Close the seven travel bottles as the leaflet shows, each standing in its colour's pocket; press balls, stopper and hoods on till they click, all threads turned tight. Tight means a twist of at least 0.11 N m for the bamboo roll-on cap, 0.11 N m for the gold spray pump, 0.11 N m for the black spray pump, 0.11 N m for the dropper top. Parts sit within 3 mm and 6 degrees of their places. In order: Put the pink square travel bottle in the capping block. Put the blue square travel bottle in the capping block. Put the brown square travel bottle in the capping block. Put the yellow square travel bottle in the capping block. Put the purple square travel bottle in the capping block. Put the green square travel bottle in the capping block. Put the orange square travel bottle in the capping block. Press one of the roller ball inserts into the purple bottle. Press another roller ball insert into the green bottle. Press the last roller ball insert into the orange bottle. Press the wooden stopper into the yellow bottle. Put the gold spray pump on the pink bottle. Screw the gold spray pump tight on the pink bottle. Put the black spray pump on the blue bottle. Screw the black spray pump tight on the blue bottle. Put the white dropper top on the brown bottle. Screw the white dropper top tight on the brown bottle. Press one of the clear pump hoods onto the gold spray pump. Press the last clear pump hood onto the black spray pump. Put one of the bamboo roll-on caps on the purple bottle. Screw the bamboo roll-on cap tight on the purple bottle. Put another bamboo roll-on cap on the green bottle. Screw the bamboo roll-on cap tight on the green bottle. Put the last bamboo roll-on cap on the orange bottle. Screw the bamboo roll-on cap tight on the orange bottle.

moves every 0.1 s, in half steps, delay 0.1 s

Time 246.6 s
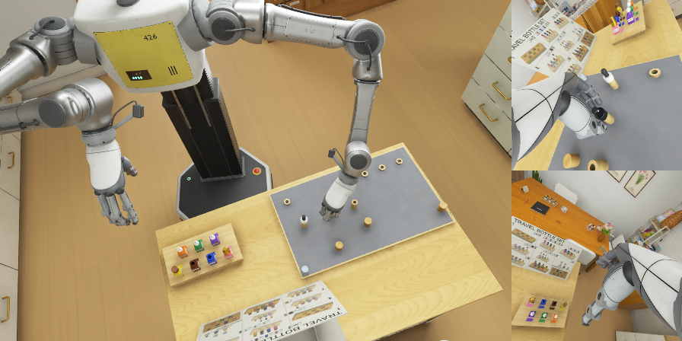C559 R402678338500600500506500400104t509490633i525612635m507613635r489613631e313631362 L522797375500600500560500580035t514475634i525424636m506424635r489457571e546685454

L497504503t501496501i500506500m500504501
L498504504i500506500m500505500
Lt501494500i500506500m501506500
Lt501494500i500506500m501505500
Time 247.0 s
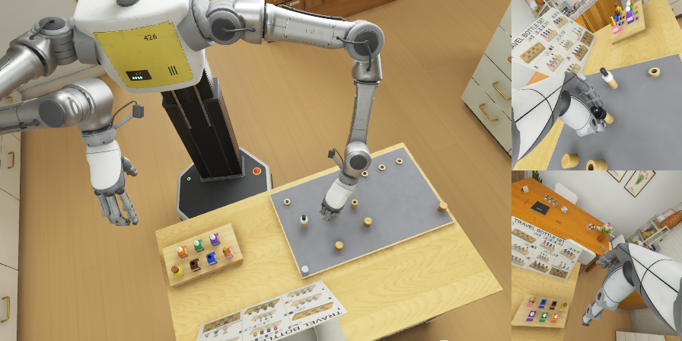C559 R402678338500600500506500400104t509490633i525612635m507613635r489613631e313631362 L522798376500600500560500580026t515471635i525430636m506428635r489457571e545686454

Lt501495500i500506500m500505500
Lt500500499i500501500m500506500
Lt500500499i500500499m500506499
Lt501492499i499505499m500502499
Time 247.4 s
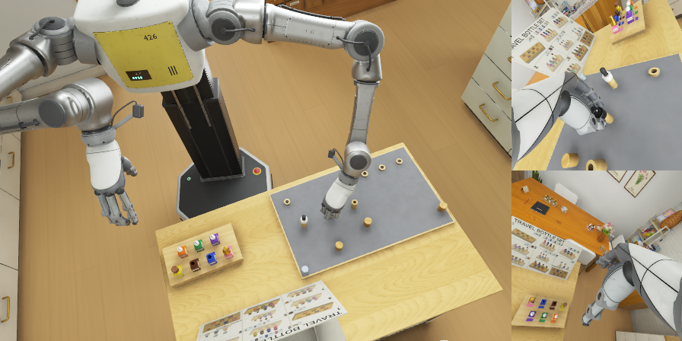C559 R402678338500600500506500400104t509490633i525612635m507613635r489613631e313631362 L522798376500600500560500580020t515470635i526433636m507434636r489457571e545686454

L499496501t502484497i499508498m499503498r500500497
L499490501t502483496i499508498m499504498
L499482501t502485495m500505497r500500497
L497466503t501486496i498509497r500500497
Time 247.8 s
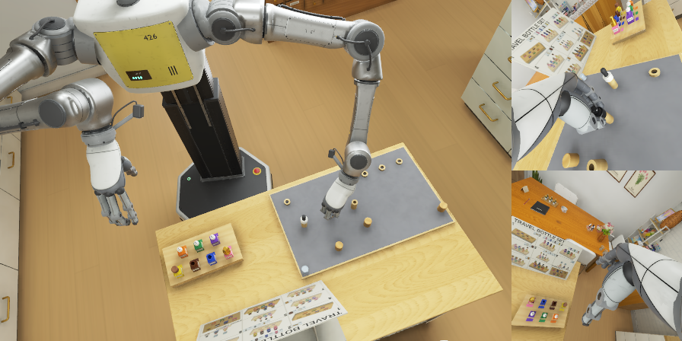C559 R402678338500600500506500400104t509490633i525612635m507613635r489613631e313631362 L522797376500600500560500580017t516467635i526434636m506434636r489457568e545685454

L497452503t501487496r500500497
L497432503t501487496r500500497
L497416500501498501500t501487496r500499497
L497400494501496501500t501485496r500499497
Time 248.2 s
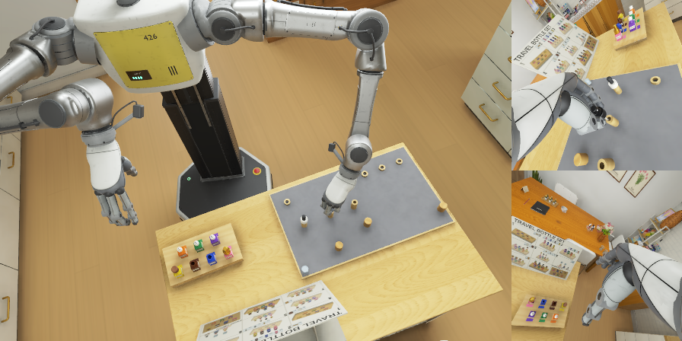C559 R402678338500600500506500400104t509490633i525612635m507613635r489613631e313631362 L522786376500600500559500580017t516467634i526434636m507434635r489456565e547677455

L493392484500494500500t501483496i498510497m499506498r500499497
L483402456500486500500t502482495m499507498r500499498
L472424430501476501500t502481494i498511496
L462450415501470501500t501482494i498512496m500507497r500498499
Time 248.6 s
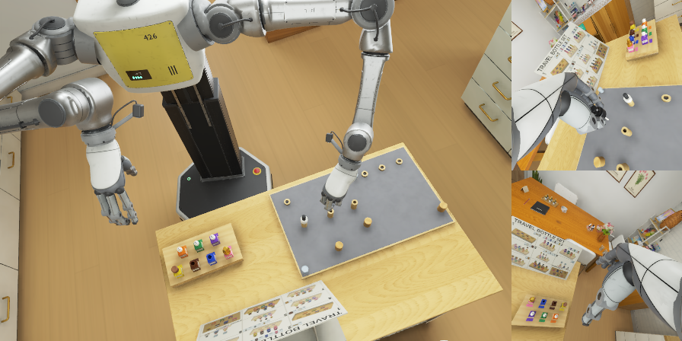C559 R402678338500600500505500400104t509490633i525612635m507613635r489613631e313631362 L520767369500600500553500585017t516467635i526434636m506434635r489455561e548660453

L453470415500470500500t501482494
L443482413499470501500t501482494
L435486416499470501500t501482494
L425488420499468499500t501482494e457468378
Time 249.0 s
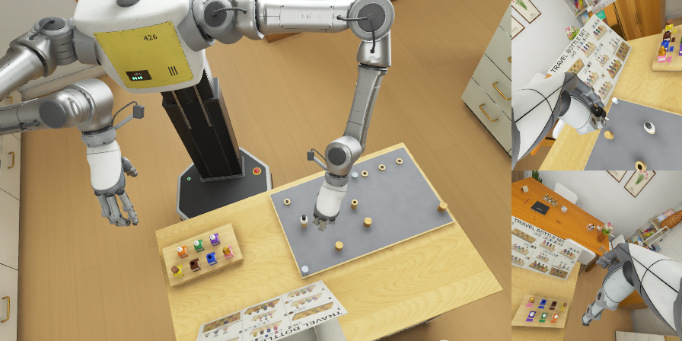C559 R402678338500600500505500400104t509490633i525612635m507613635r489613631e313631362 L510762351499600500533500594016t516467634i526434636m507434635r489453560e545653437

L416488422500466497500t501482494e446466372
L407488425499464499500t501482495e440480378
L402490433499464499500t501482495e444502396
L396492444500464497500t501482495e450526415
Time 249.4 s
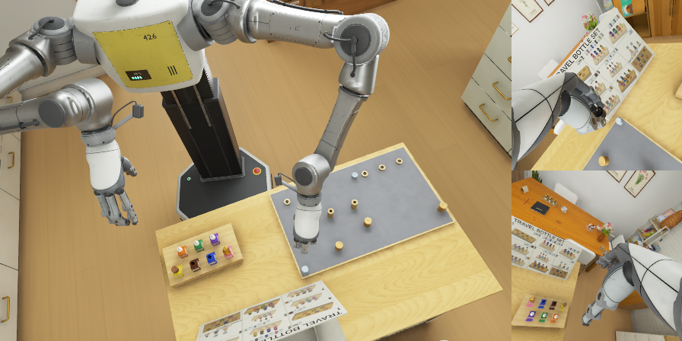C559 R402678338500600500505500400104t509490633i525612635m507613635r489613631e313630362 L493760335498600500509500600016t516467634i526434636m507434635r489453560e535647413

L390494456500464497500t501481494e449536419
L385494465501464499500t501481494
L379492471499462499500t501481494
L375494481499462499500t501482494e407522407
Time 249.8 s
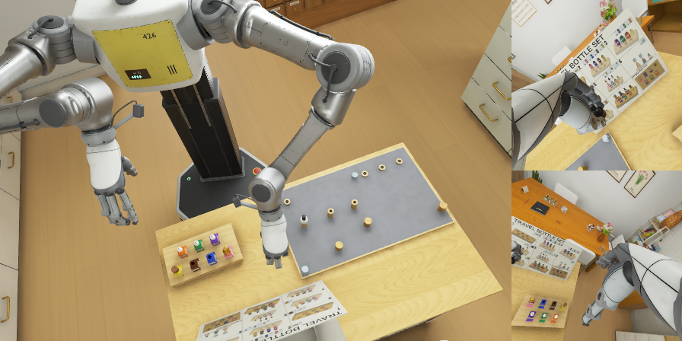C559 R402678338500600500506500400104t509490633i525612635m507613635r489613631e313630362 L472758325499600500483500599016t516467634i526435636m507435635r489453560e524652396

L374494492500462500500t501482494
L375494502501460499500t501482495
L378492513501460499500t501482495e393524427
L383496528501460499500t501482495e392526434
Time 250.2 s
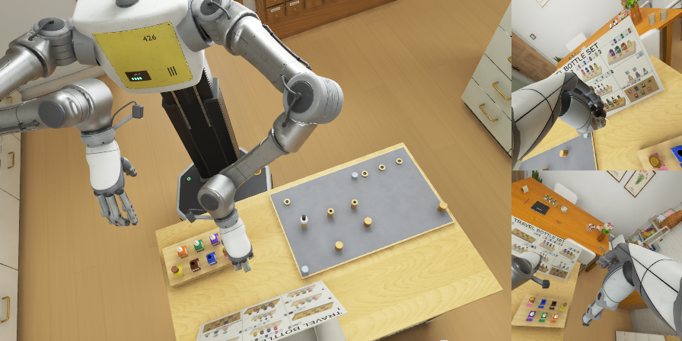C559 R402678338500600500505500400104t509490633i525612635m507613635r489613631e313631362 L447757323499600500456500590016t516467634i526435636m507435635r489453560e506656380

L388500539500460500500t501481495m500506498e393532444
L400516548501460499500t501481495e395540456
L409536555503460500500t501482495
L428558552503466500500t500482494
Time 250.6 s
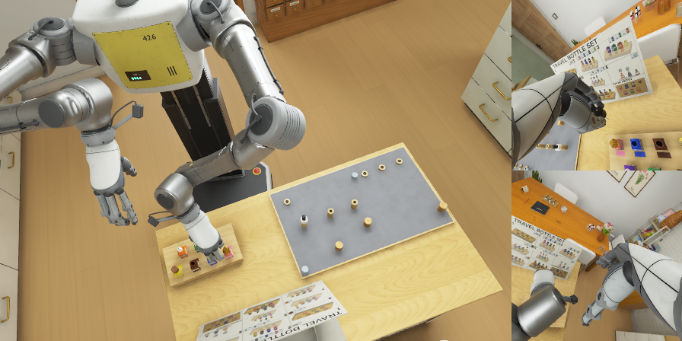C559 R402678338500600500506500400104t509490633i525612635m507613635r489613631e313631362 L426758330500600499432501574016t516467635i526434636m507434635r489453560e485661369

L455576537503480500500t500482494
L480576519500492500500t500482494i498512496e463564499
L495566510t500482494e477548502
L500548506t500482494
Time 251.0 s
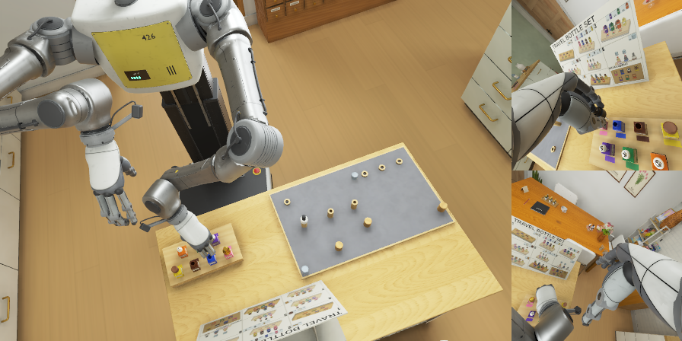C559 R402678338500600500506500400104t509490633i525612635m507613635r489613631e313630362 L418773336500600500423500564016t516467634i526435636m507434635r489453560e472675366

L500528503500500500500t500482495
L498516504t500482495
L500506503t500482495
Lt500482494
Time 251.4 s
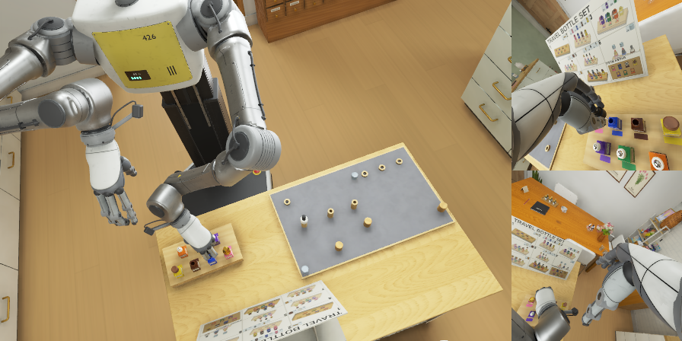C559 R402678338500600500506500400104t509490633i525612635m507613635r489613631e313630362 L418779337500600500423500564016t516467635i526435636m507434635r489453560e471680367

Lt500482494
Lt500482494
Lt500482495
Lt500482495
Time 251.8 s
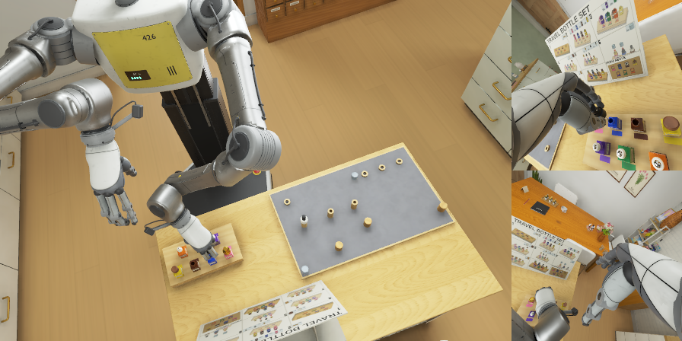C559 R402678338500600500506500400104t509490633i525612635m507613635r489613631e313630362 L418779337500600500423500564016t516467634i526435636m507434635r489453560e471680367

Lt500482495
Lt500482494
L501498501t500482494
Lt500482494
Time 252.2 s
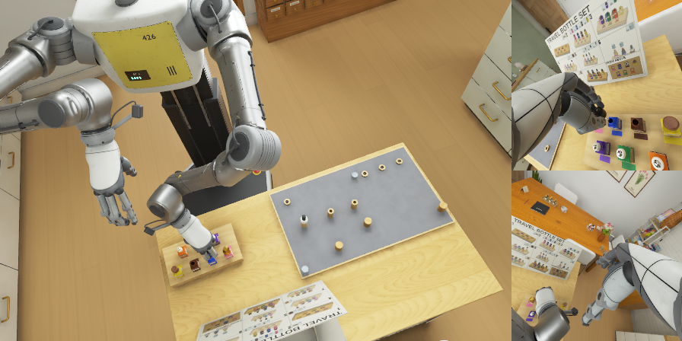C559 R402678338500600500506500400104t509490633i525612635m507613635r489613631e313630362 L418779337500600500423500564016t516467634i526435636m507434635r489453560e471680367

Lt500482495
Lt500482495
Lt500482495
Lt500482494
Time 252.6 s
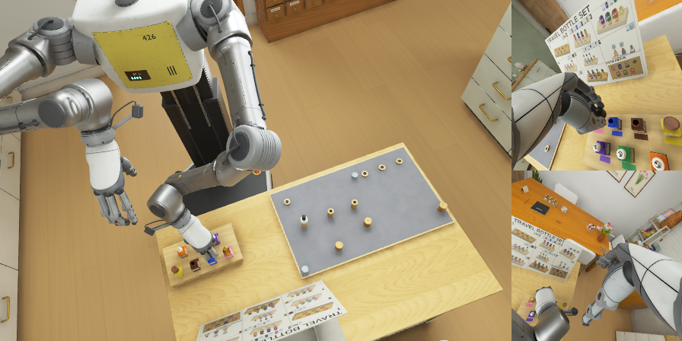C559 R402678338500600500506500400104t509490633i525612635m507613635r489613631e313630362 L418779337500600500423500564016t516467635i526435636m507434635r489453560e471680367

L500502503t500482494
L503504503t500482494
L503506503t500482495
L501508501t500482495
L499510501t500482495i497513496
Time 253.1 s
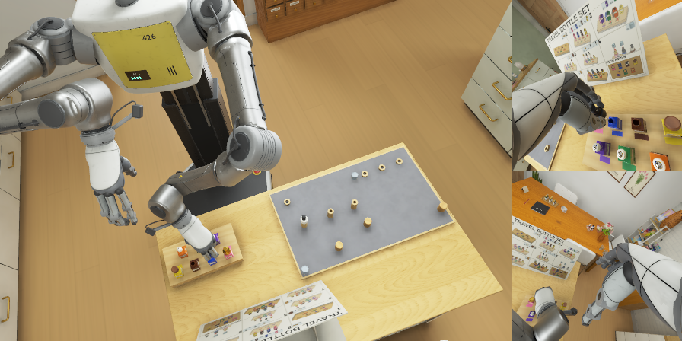C559 R402678338500600500506500400104t509490633i525612635m507613635r489613631e313630362 L419780337500600500423500564016t516467634i526435636m507434635r489453560e471681367

L500510503t500482494
L500510503t500482494
L500510503t500482494
L500508503t500482495
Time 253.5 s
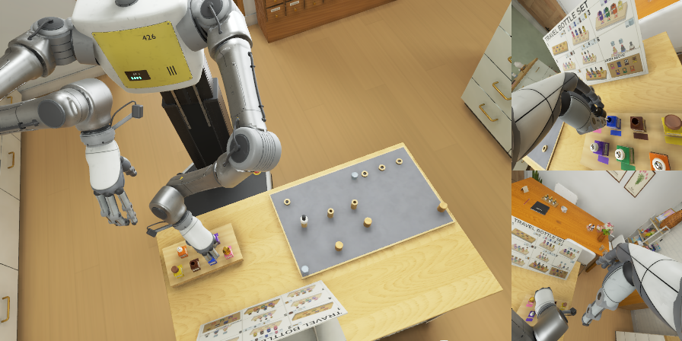C559 R402678338500600500506500400104t509490633i525612635m507613635r489613631e313630362 L419783337500600500423500564017t516467634i526435636m507434635r489453560e470683367

L500508503t500482495
L500510503t500482495
L500510503t500482494i498512495
L500510503t500481494
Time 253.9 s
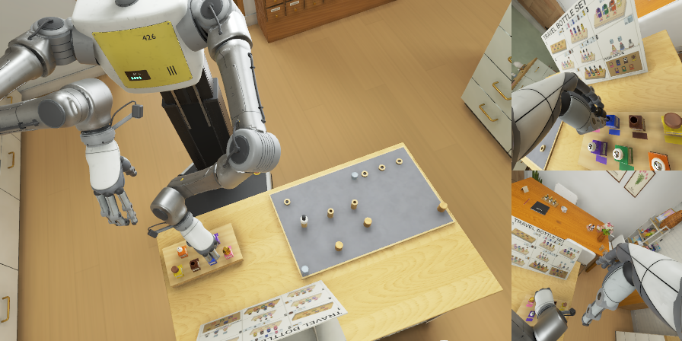C559 R402678338500600500506500400104t509490633i525612635m507613635r489613631e313630362 L418785337500600500423500564017t516468635i525435636m507435635r489453560e470685368

L500510503t500481495m500505498
L500510503t500482495e494504500
L500508503t500482495
L499508501t500481494
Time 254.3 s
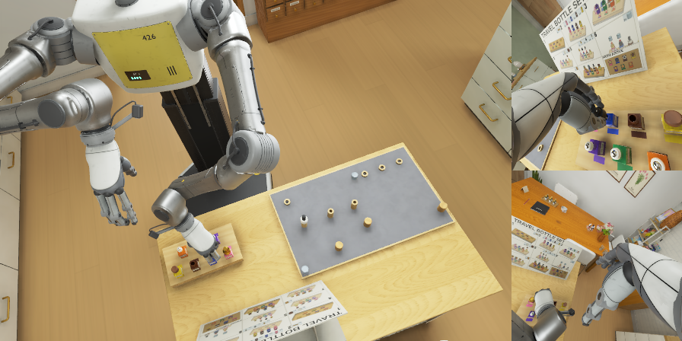C559 R402678338500600500506500400104t509490633i525612635m507613635r489613631e313630362 L418788337500600500423500564017t515468635i526435635m507435635r489453560e469686368

L500510503t500481494
L500510503t500481494
L500508503t500481495
L499508501t500482495
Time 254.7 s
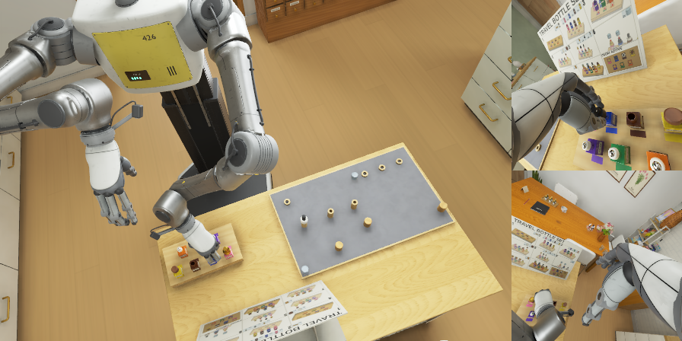C559 R402678338500600500506500400104t509490633i525612635m507613635r489613631e313630362 L418790337500600500423500564016t516468635i526435635m507435635r489453560e469688368

L499508501t500482495
L500510503t500481494
L500510503t500481494e504518507
Lt500481494
